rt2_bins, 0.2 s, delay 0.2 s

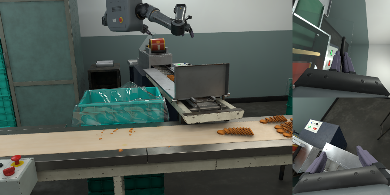R 407 -350 1337, 66 14 -74, 6 -99 -14, 94. L 678 453 1329, 85 9 -51, 51 -31 80, 12. Base. Camera -1377 -1808 1472, 63 72 -29, 75 -67 -3

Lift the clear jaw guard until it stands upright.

0 128 128 128 128 128 128 0 105 142 134 121 116 129 255 128 128 128
